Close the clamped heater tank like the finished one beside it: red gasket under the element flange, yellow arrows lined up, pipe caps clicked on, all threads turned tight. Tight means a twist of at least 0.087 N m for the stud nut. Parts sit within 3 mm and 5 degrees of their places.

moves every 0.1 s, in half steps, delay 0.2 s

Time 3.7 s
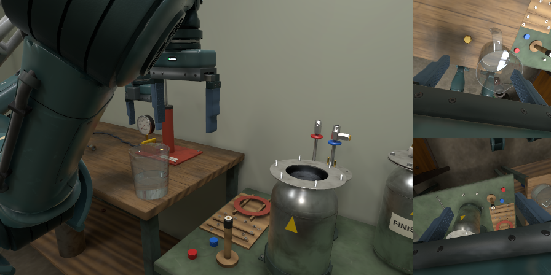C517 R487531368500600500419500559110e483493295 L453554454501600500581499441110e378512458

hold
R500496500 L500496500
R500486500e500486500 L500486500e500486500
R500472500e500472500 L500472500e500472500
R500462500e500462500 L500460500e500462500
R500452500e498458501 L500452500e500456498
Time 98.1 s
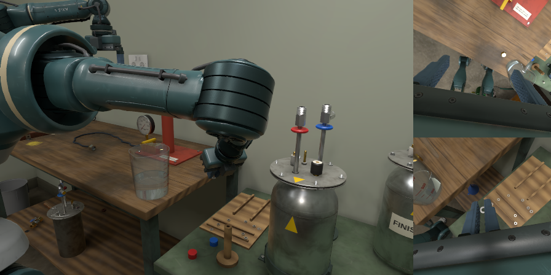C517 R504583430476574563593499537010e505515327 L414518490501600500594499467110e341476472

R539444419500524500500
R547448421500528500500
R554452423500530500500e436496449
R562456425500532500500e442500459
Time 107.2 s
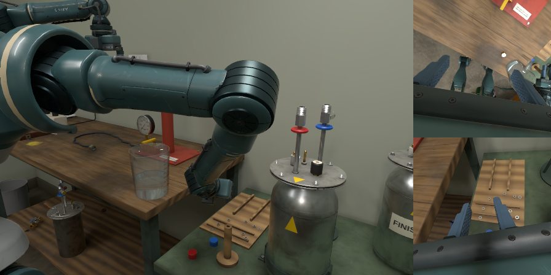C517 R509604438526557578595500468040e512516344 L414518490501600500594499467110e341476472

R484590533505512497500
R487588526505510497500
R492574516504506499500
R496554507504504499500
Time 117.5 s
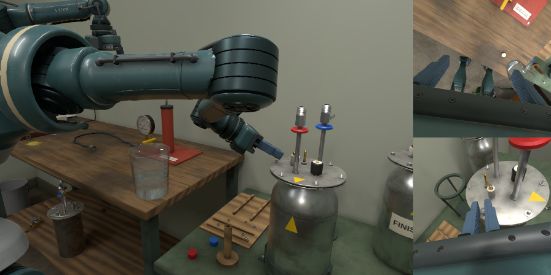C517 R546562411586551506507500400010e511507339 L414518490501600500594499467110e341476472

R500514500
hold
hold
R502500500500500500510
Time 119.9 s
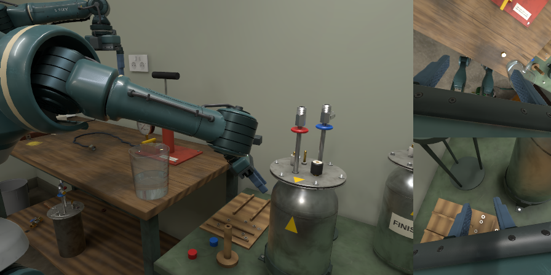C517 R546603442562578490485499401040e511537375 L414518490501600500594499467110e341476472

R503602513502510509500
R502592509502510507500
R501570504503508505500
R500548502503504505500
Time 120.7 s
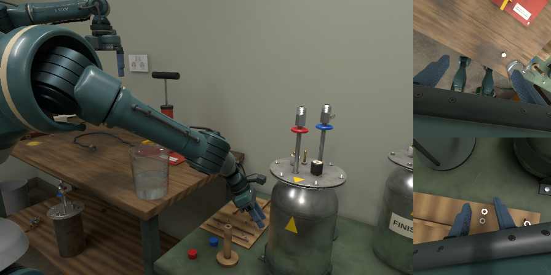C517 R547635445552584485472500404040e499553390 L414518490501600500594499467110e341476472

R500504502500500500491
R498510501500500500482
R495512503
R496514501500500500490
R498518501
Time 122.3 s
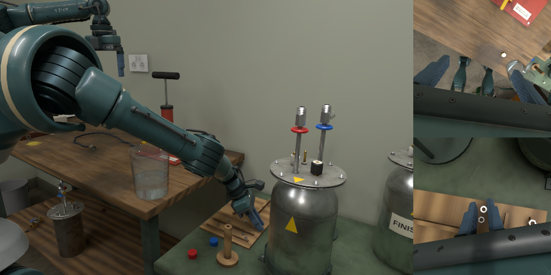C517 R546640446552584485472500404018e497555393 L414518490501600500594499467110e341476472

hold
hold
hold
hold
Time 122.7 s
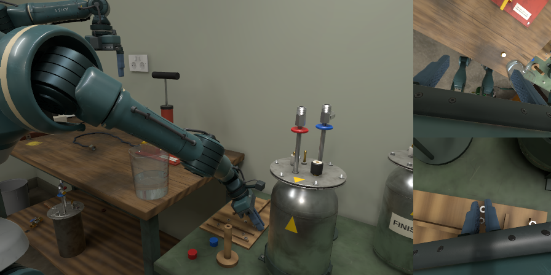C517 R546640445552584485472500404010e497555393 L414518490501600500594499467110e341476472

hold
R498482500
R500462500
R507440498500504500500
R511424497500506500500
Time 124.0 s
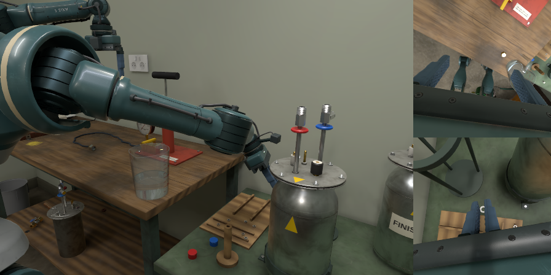C517 R556598443551584482467501406010e510538382 L414518490501600500594499467110e341476472

R539404483500508500500
R535404474500510500500
R526410455500514500500
R511420439500518500500
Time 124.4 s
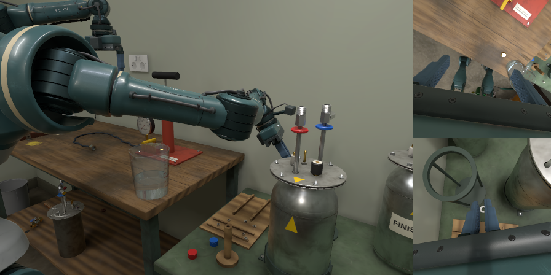C517 R565577440550584480462500407010e512530381 L414518490501600500594499467110e341476472

R497442423500524500500
R488466417500526500500
R486492433498522500500
R488510458498516500500
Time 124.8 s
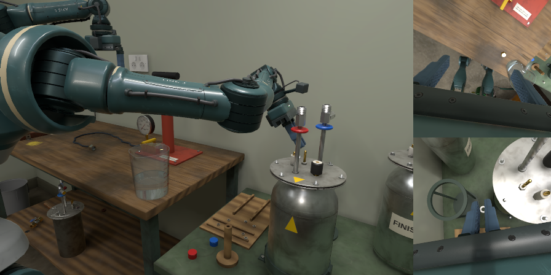C517 R566561426547584473449501414010e515524373 L414518490501600500594499467110e341476472

R492514482
hold
hold
R500500500
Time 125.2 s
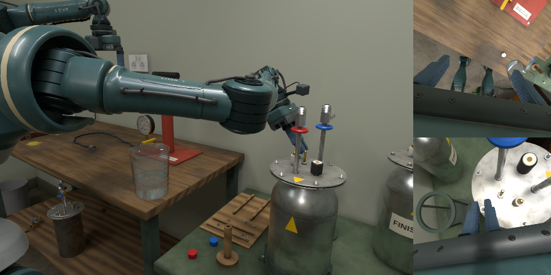C517 R564562418544584468441500419010e515522365 L414518490501600500594499467110e341476472

hold
R498508500
R497514497
R497516497
R498516500
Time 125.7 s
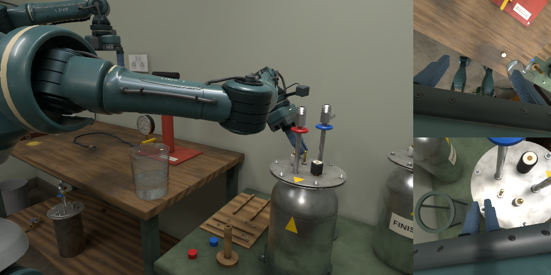C517 R564563418544584468441500419010e515522365 L414518490501600500594499467110e341476472

R500512500
hold
hold
R500502500500500500510
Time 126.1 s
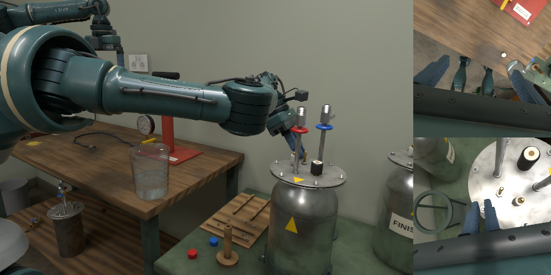C517 R563566418544584468441500419010e515523365 L414518490501600500594499467110e341476472

R500502500500500500508
R501502502
hold
R501492502
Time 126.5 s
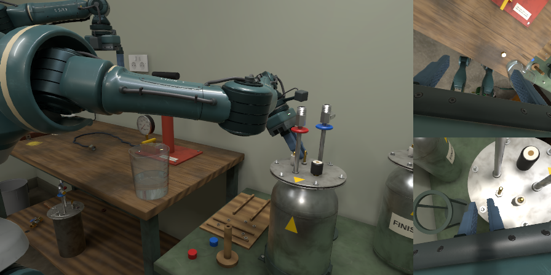C517 R563566418545584468441500419018e515523364 L414518490501600500594499467110e341476472

R500478502500498500500
R496470509500490500500
R488476524499480498500
R482490539497472495500
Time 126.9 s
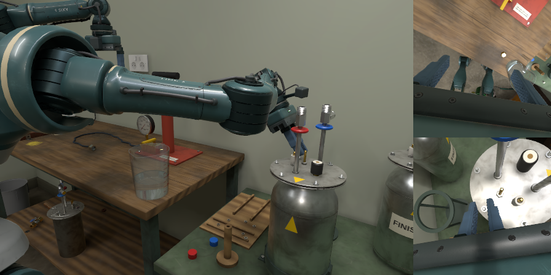C517 R563563418545584469443500418018e515522365 L414518490501600500594499467110e341476472

R477506552497466495500
R471516559498462493500
R469522558498462493500e499506512
R468528556498462493503e499506512
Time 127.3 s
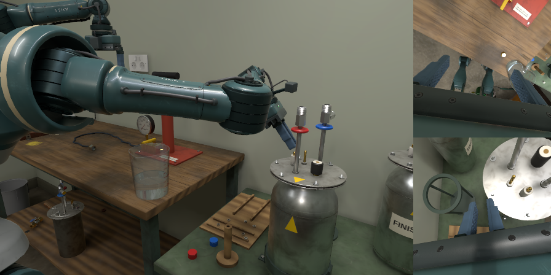C517 R559562428554581478462500407018e515523366 L414518490501600500594499467110e341476472

R468534554498462493500e498510508
R469540548500464494500
R469542540501464496500
R469546532500462498506
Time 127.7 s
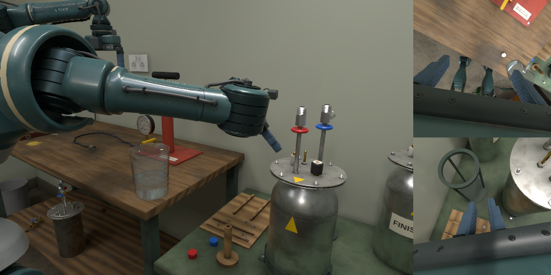C517 R552568440563578493490500401021e515525368 L414518490501600500594499467110e341476472

R472552522500462498500
R472558512500462498503
R470562503500462500500
R468568496500462502503
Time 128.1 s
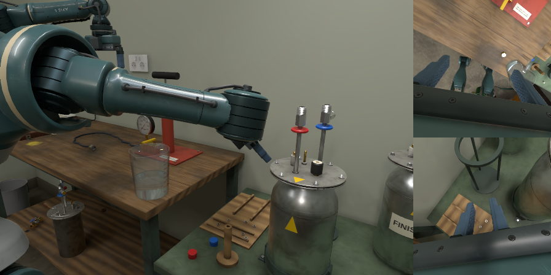C517 R546579446564576512518500402030e514527366 L414518490501600500594499467110e341476472

R467572494500462502500
R462576495500462500504
R457580498502462500500
R450582502501462502503
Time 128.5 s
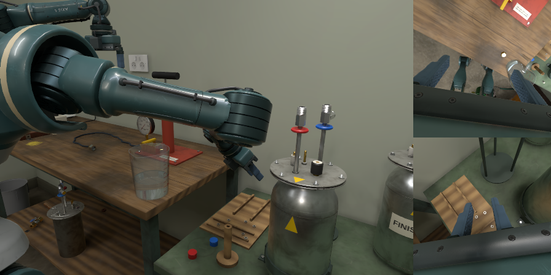C517 R539594445558576529545499411036e514527360 L414518490501600500594499467110e341476472

R444584509500462502500
R437584519500462500500
R436584525502462499500
R435584527502462499500
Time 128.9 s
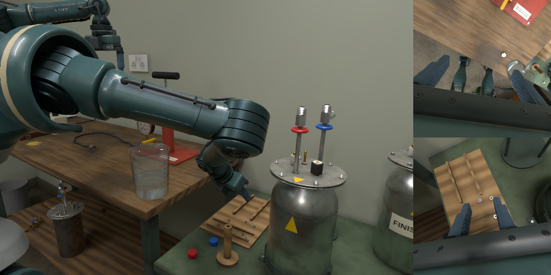C517 R527612447547576545569500427040e513531358 L414518490501600500594499467110e341476472

R439580528502464500500
R451568525502470500500
R469548517502478499500
R484528506500486498500
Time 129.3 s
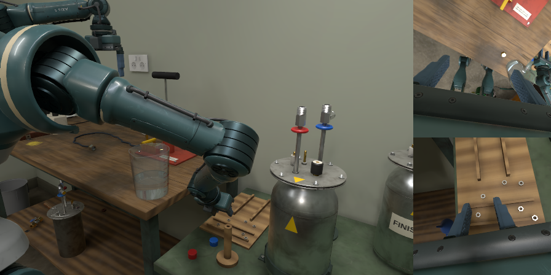C517 R514630453534575557586500449040e510541363 L414518490501600500594499467110e341476472

R496512501
hold
hold
hold
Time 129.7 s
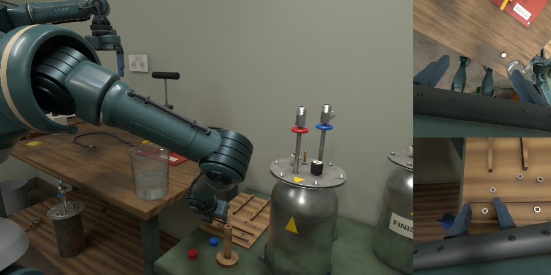C517 R511635454530574560590500456040e508546365 L414518490501600500594499467110e341476472

R500504500500500500491
R500508500500500500482
R500512498
R500514498500502502489
R499518498
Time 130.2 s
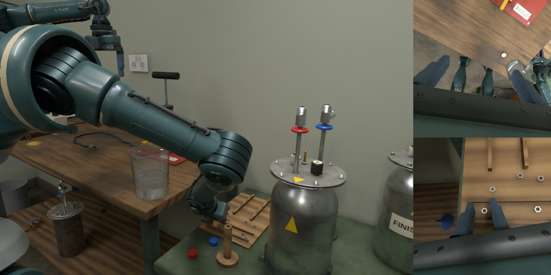C517 R511636454530574560590499456023e508547366 L414518490501600500594499467110e341476472

R499518498
R498512500
hold
R500506500500500500500
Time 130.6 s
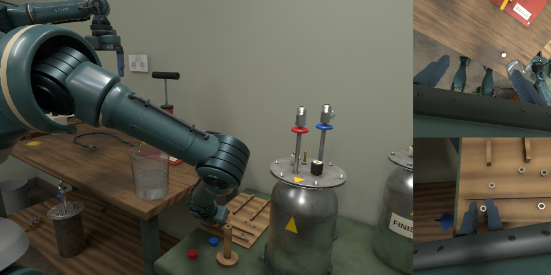C517 R511639454530574560589500455016e506549366 L414518490501600500594499467110e341476472

R500506500500500500484
hold
hold
hold
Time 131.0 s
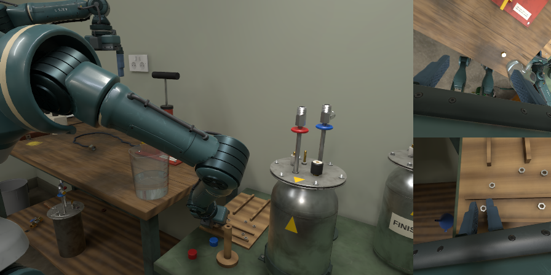C517 R511639454529574560590501456012e506549366 L414518490501600500594499467110e341476472

hold
hold
R505488497
R507470496498504500500
R512446493500510500500
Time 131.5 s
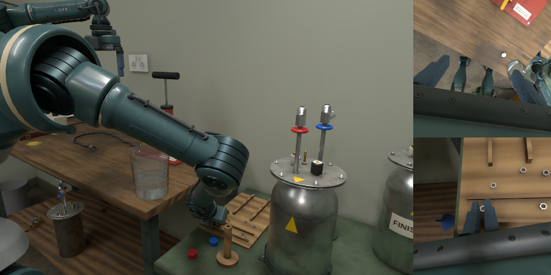C517 R511639454529574560590501456009e506549366 L414518490501600500594499467110e341476472

R520430484500518500500
R532418473500524500500
R537414466500526500500
R539412460500526500500
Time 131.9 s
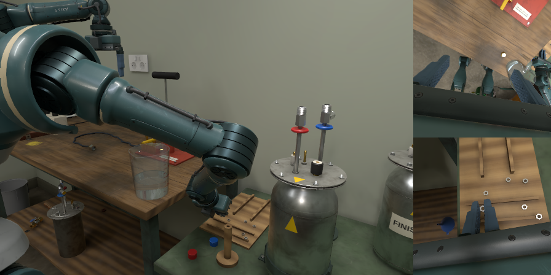C517 R514627451535574557585500447009e509542363 L414518490501600500594499467110e341476472

R538412456500526500500
R534412453500528500500
R529412451500530498500
R523414448500530498500
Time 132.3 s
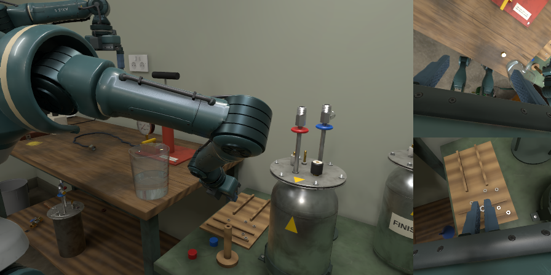C517 R522607442546574549573500431009e513529354 L414518490501600500594499467110e341476472

R517414447500532500500
R512414443500534500500
R509416440500536500500
R507418440500536500500
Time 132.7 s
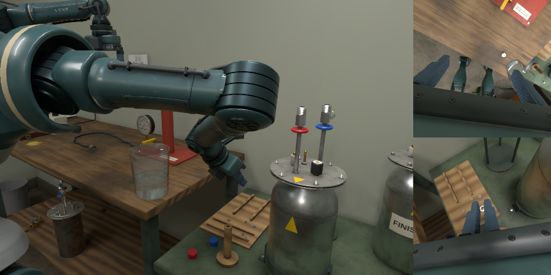C517 R526588430556574537555501416009e513516346 L414518490501600500594499467110e341476472

R507422438498536500500e485466461
R512428435498536500500e481468460
R519434433500536500500
R532442428500536500500
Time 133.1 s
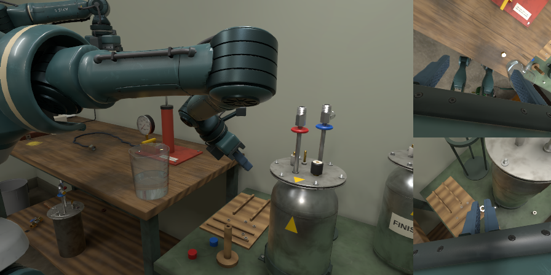C517 R528570416564574521531500405009e510505338 L414518490501600500594499467110e341476472

R546452425500534500500
R557472428498532500500
R561492437498528500500
R546512458500522500500
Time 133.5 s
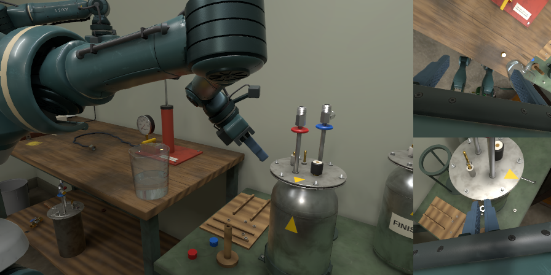C517 R535559401567574504505500400009e504496328 L414518490501600500594499467110e341476472

R526522478500516498500
R510518492
R502506499500502500500
hold
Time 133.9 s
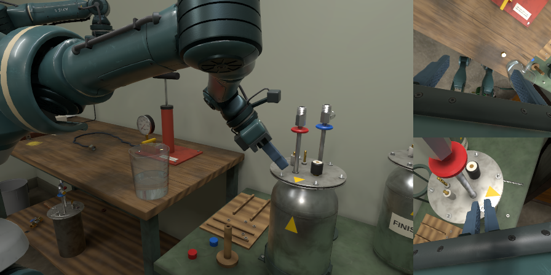C517 R544561393567574493490500401009e502494326 L414518490501600500594499467110e341476472

hold
R500504500
R498510500
R498514500
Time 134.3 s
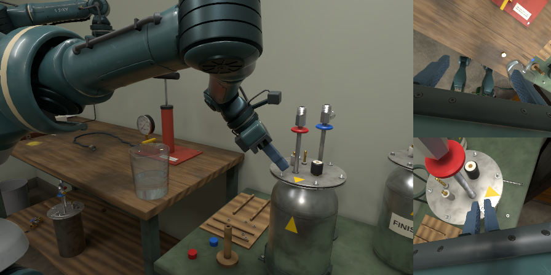C517 R544562393567574493490500401009e502494327 L414518490501600500594499467110e341476472

R498512500
R500506500
hold
hold
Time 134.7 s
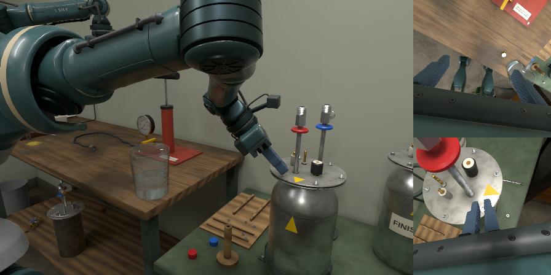C517 R544564392567574493490500401009e503494327 L414518490501600500594499467110e341476472

R500506502500500500510
R500506502500500500505
hold
hold
R507496496
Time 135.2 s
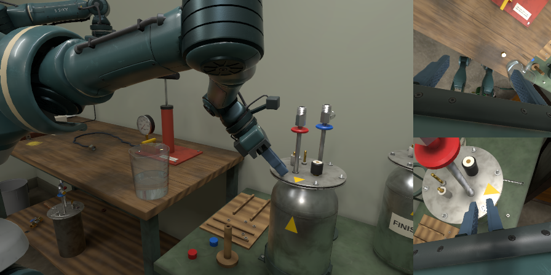C517 R544564393567574493490500401014e503494327 L414518490501600500594499467110e341476472

R519496490500500502500
R520496493
R513498507
R492498516
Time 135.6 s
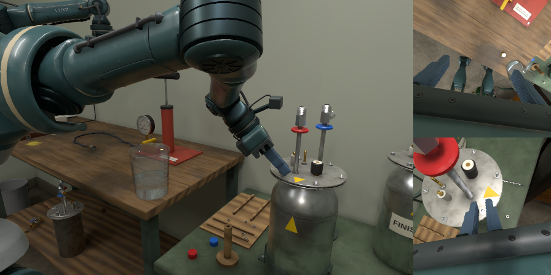C517 R545564392566574493490500401014e502494327 L414518490501600500594499467110e341476472

R466500514
R460500502
R467506494e495500495
R504504484e491498485
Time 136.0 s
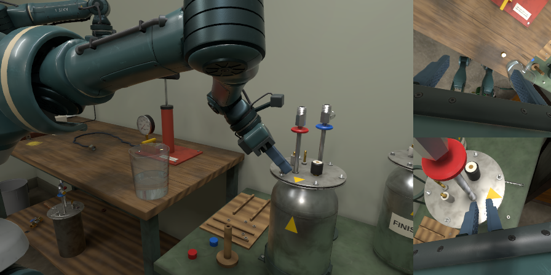C517 R545563393567574492489499401015e503495328 L415518490501600500594499467110e341476472

R536504486e494496492
R542502498
R527502507498502500500
R496500516
